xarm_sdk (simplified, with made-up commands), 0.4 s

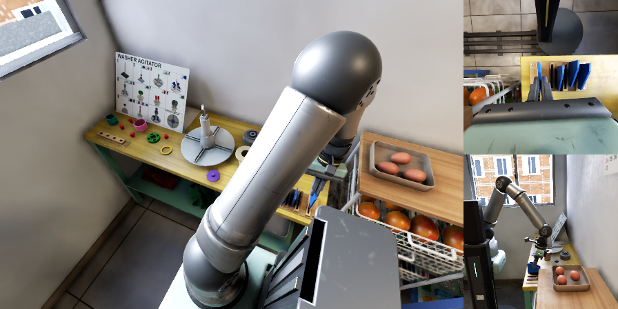R -154 -344 96, -2 34 -94, 100 7 0, 4. Camera -37 80 711, 25 -58 -77, -92 -40 0
arm.set_servo_cartesian([-154.4, -344.2, 95.6, 180.0, -19.8, 94.1])
arm.set_gripper_position(29)

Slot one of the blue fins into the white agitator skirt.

arm.set_servo_cartesian([-79.8, -347.6, 132.4, 180.0, -20.2, 126.0])
arm.set_gripper_position(0)
